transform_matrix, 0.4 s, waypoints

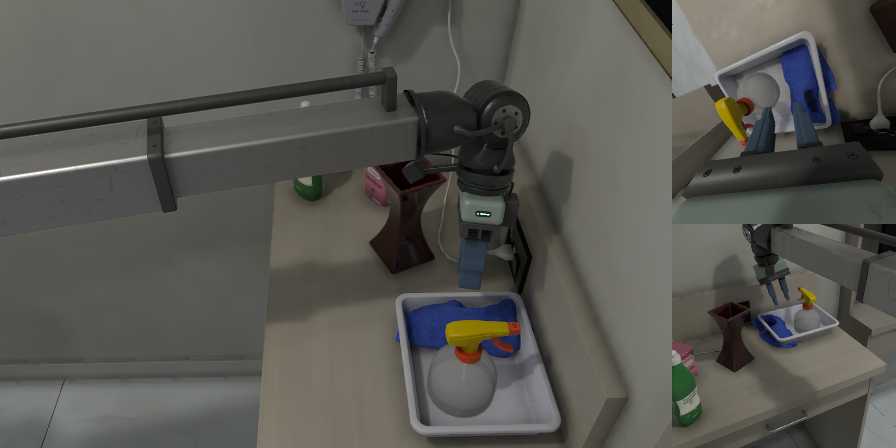R 585 -755 831, -26 -9 -96, 91 30 -28, 28. Camera -28 -860 1444, 67 33 -66, 45 -89 1
matrix: -0.314 0.913 -0.263 0.585 0.950 0.301 -0.088 -0.755 -0.001 -0.277 -0.961 0.831; gripper: 0.028

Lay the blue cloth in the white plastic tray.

matrix: -0.312 0.913 -0.264 0.581 0.950 0.299 -0.088 -0.737 -0.001 -0.278 -0.961 0.867; gripper: 0.065
